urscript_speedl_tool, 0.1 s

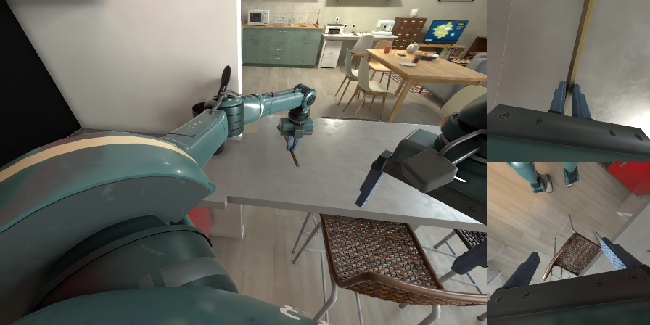R 223 238 150, 0 100 0, -60 0 80, 110. L 184 442 623, 0 100 10, 100 0 3, 13. Camera 1412, 0 64 77, 100 0 0

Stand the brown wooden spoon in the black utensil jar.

speedl(in_tool([0.000, 0.000, 0.000, 0.00, 0.00, 0.00]), a=5) # right
rq_move(0) # right
speedl(in_tool([-0.011, -0.003, -0.194, 0.01, -0.47, -0.94]), a=5) # left
rq_move(255) # left
